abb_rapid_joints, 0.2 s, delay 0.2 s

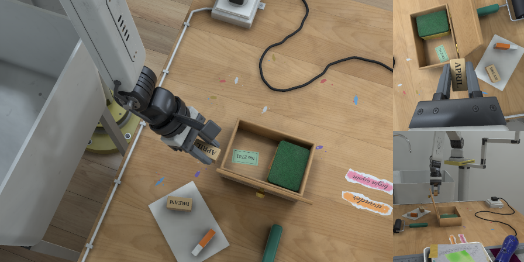R joints -12 49 114 -40 -28 -164, 586 163 888, 53 42 -74, 63 -78 0, 23. Camera 791 47 1600, -33 15 -93, 43 91 0
MoveAbsJ [-12.5,48.8,114.1,-39.5,-28.1,-164.0], vmax, fine, tool0;
g_MoveTo 23.2;

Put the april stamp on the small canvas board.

MoveAbsJ [-3.6,57.1,102.3,-44.6,-25.1,-158.6], vmax, fine, tool0;
g_MoveTo 14.0;
